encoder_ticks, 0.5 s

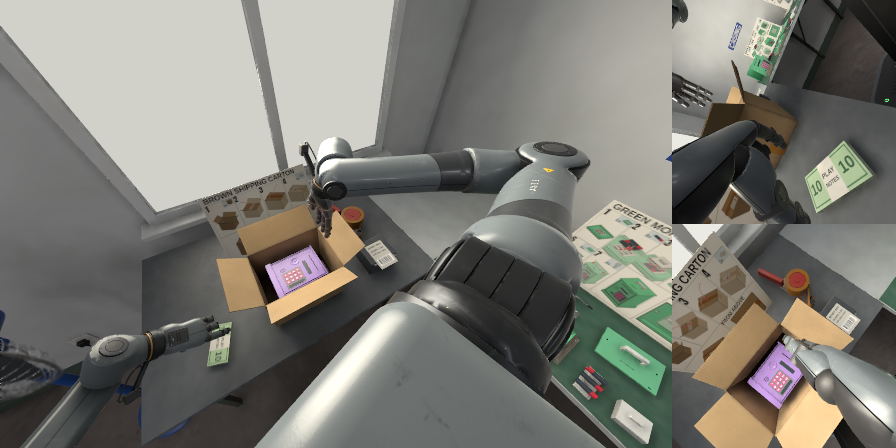R joints -6 89 -2 137 82 -67 149, 466 -265 353, 31 73 -60, -2 -63 -78, 28, tips 59 103 74, 33 142 97, 6 153 101, -22 144 97. L joints 32 41 -59 70 -69 47 55, 511 65 102, 36 -24 -90, 44 90 -6, 59, tips 16 5 124, 28 -97 125, 6 -44 75, -13 -40 67. Torso joints 825. Base. Head -45 48. Camera 106 -56 798, 47 -47 -74, -71 -71 0
1975,3055,2026,3603,2980,1285,3743,28,59,103,74,33,142,97,6,153,101,-22,144,97,2408,2516,1381,2841,1261,2588,2676,59,16,5,124,28,-97,125,6,-44,75,-13,-40,67,825,0,0,2048,1537,2593

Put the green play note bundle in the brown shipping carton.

1976,3055,2025,3602,2980,1285,3743,28,58,103,74,33,143,97,6,153,101,-22,144,98,2387,2383,1381,2617,1306,2595,2496,59,16,5,124,28,-98,125,6,-44,74,-13,-40,66,825,0,0,2048,1537,2593
